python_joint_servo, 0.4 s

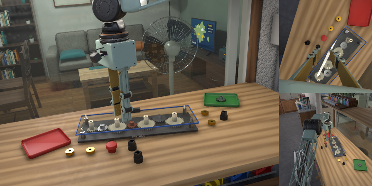R joints -58 52 52 0 76 -49, 565 853 123, 0 0 -100, 96 28 0, 44. Torso joints 13. Base. Camera -226 977 495, 91 -22 -36, -26 -96 -7
arm.servo_j([-1.011, 0.905, 0.900, -0.004, 1.335, -0.847])
arm.gripper.move(0.044)
torso.move(0.013)
base.move(0.000, 0.000, 0.000)

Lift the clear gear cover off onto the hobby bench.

arm.servo_j([-0.936, 0.937, 0.856, -0.002, 1.350, -0.698])
arm.gripper.move(0.032)
